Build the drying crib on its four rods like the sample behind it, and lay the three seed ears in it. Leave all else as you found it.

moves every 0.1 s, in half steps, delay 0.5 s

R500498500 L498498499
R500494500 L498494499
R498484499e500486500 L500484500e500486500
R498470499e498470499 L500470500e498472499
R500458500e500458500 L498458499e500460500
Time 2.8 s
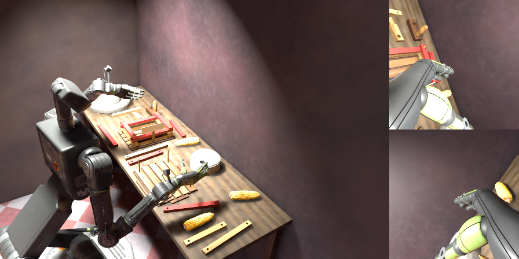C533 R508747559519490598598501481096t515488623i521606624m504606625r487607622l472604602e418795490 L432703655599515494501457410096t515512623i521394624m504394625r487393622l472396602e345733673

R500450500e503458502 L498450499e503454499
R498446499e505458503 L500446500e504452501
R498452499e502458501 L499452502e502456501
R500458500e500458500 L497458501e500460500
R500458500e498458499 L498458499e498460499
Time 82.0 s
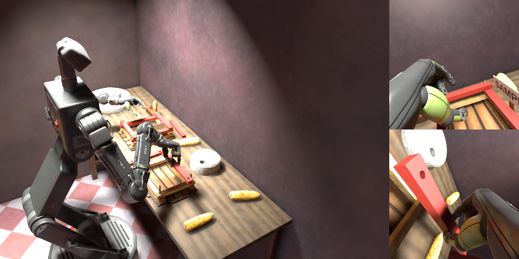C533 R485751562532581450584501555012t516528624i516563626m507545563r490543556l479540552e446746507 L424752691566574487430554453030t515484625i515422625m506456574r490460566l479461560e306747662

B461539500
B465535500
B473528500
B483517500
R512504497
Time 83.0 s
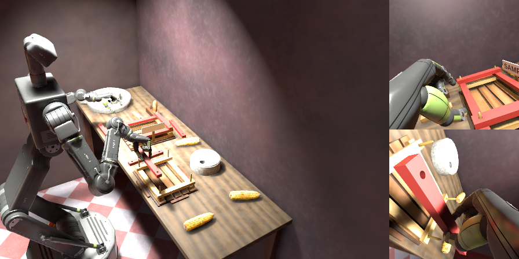C533 R449751570532580450584500555012t515528624i516563626m507545563r490543556l479540552e411746514 L388752699567573487431555453030t515484625i515422625m506456574r490460566l479461560e271747669

hold
hold
hold
R504518500
R506536501498498499500
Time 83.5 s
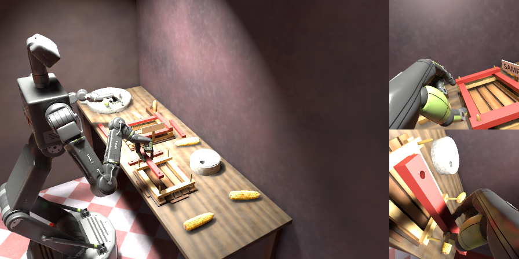C533 R451751570532581450584501555012t515528624i516563626m507545563r490543556l479540552e412746514 L390753698566574487430554453030t515484625i515422625m506456574r490460566l479461560e272747669

R503542499
R501540498
R500538500
R498534499
R498520499
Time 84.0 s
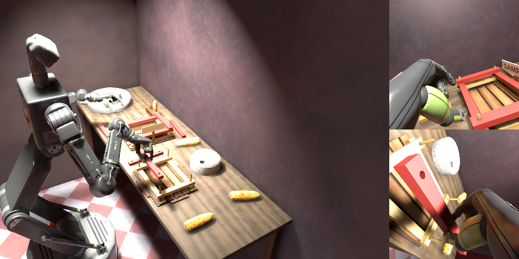C533 R452754570532580450584501555012t515528624i516563626m507545563r490543556l479540552e411746514 L390753698566574487430554453030t515484625i515422625m506456574r490460566l479461560e271747669

hold
hold
hold
R500498500
R500500500
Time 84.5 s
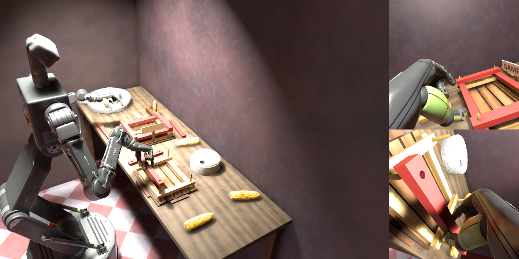C533 R452764570532580449583501555012t515528624i516563626m507545563r490543556l479540552e406748510 L390753698566574487430554453030t515484625i515422625m506456574r490460566l479461560e271747669

R500504500
R498506499
R498508499
R500510500
R500516500
R500520500
R498528499
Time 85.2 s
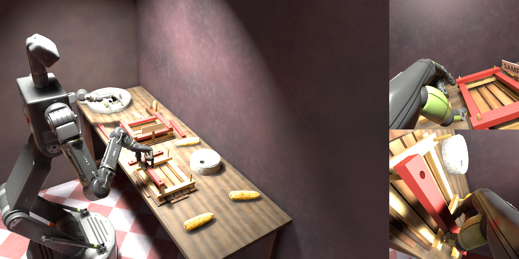C533 R452765570532580450583501555012t515528624i516563626m507545563r490543556l479540552e405748509 L390753698566574487430554453030t515484625i515422625m506456574r490460566l479461560e271747669

R498534499
R500536500
R500534500
R500526500
R501518498
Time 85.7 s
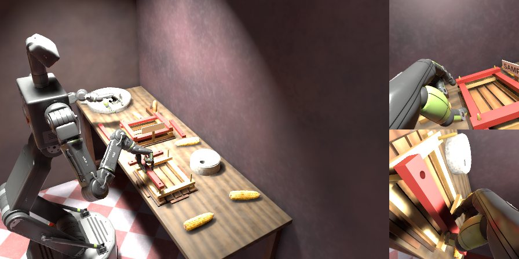C533 R452769570532580449583501555012t515528624i516563626m507545563r490543556l479540552e404748509 L390753698566574487430554453030t515484625i515422625m506456574r490460566l479461560e271747669

R498508499502500501500
R498502499
hold
hold
R500498500e494506504
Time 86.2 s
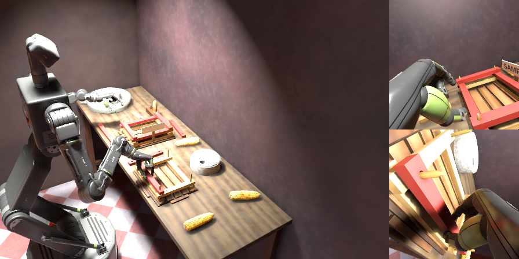C533 R452778570532580449583501555012t515527624i516563626m507545563r490543556l479540552e401749508 L390753698566574487430554453030t515484625i515422625m506456574r490460566l479461560e271747669

Re470520512
Re450532523
Re440536529
Re440534534
Re440530538
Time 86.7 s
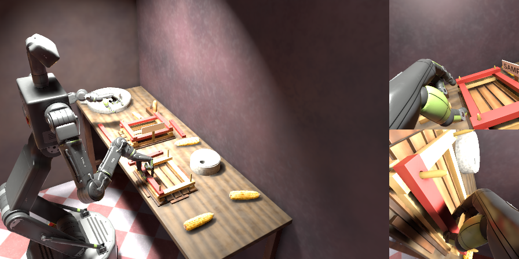C533 R452780570532580450583501555012t515527624i516563626m507545563r490543556l479540552e400749507 L390753698566574487430554453030t515484625i515422625m506456574r490460566l479461560e271747669

R501498498498500499500e438528542
Rt500509498i501491498l500499501e442524543 L498500499
R499500497t500503499i500497499l500500501 L494508495497500505500
Rt500499500i500501500l500501500 L490518489493500510500
Rt500497500i500503500l500501500 L486528482490500513500
